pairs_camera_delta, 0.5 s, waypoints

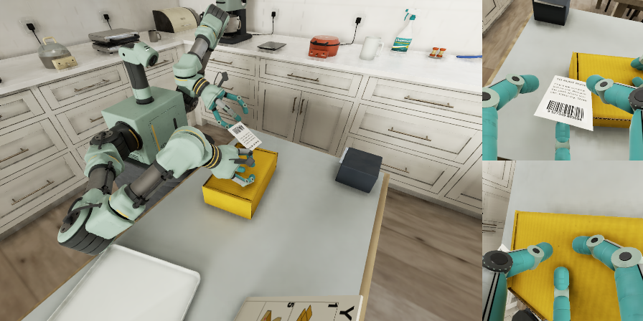R 18 29 664, 59 24 77, -54 83 15, 28, tips 0 -21 147, 24 7 147, -18 9 146. L -10 -151 771, 77 63 7, -6 18 -98, 63, tips 0 37 147, 32 -19 147, -37 -22 146. Base. Camera 555, -1 -76 -64

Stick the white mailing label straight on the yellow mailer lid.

R: position x=-20 y=-13 z=+3 rotation rx=+0.3 ry=-0.6 rz=+0.5 grip=-1 thumb thumb_x=+0 thumb_y=+0 thumb_z=+0 index index_x=-9 index_y=+10 index_z=+1 middle middle_x=+0 middle_y=+2 middle_z=+0 | L: position x=+0 y=+0 z=+0 rotation rx=+0.0 ry=-0.1 rz=-0.1 grip=-4 thumb thumb_x=+0 thumb_y=+0 thumb_z=+0 index index_x=+0 index_y=+0 index_z=+0 middle middle_x=+6 middle_y=+3 middle_z=+1 | base forward=+0 left=+0 turn_left=+0.0
